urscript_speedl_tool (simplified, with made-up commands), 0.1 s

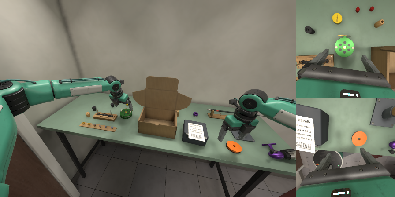R 393 425 360, 0 100 1, 100 0 8, 95. L -162 438 627, 13 94 31, 92 0 -39, 110. Base. Camera 531, 0 51 86, 100 -1 0

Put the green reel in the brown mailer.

right: speedl(in_tool([0.027, 0.200, 0.047, 0.00, 0.00, -0.36]), a=5)
right: rq_move(42)
left: speedl(in_tool([-0.001, 0.003, 0.003, 0.00, 0.00, 0.00]), a=5)
left: rq_move(0)
set_base([0.000, 0.000, 0.00])
